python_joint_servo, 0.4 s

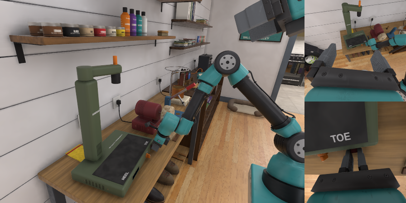R joints -13 45 119 -96 20 -86, 637 -66 30, 35 5 -94, 15 -99 0, 15. L joints -65 -25 120 -59 67 -132, 305 188 644, 87 -16 -47, -27 -95 -17, 94. Camera 303 649 628, 42 -82 -38, -88 -47 4
right.servo_j([-0.221, 0.794, 2.083, -1.677, 0.353, -1.503])
right.gripper.move(0.015)
left.servo_j([-1.140, -0.445, 2.092, -1.036, 1.168, -2.311])
left.gripper.move(0.094)

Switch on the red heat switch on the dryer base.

right.servo_j([-0.233, 0.780, 2.082, -1.624, 0.354, -1.547])
right.gripper.move(0.034)
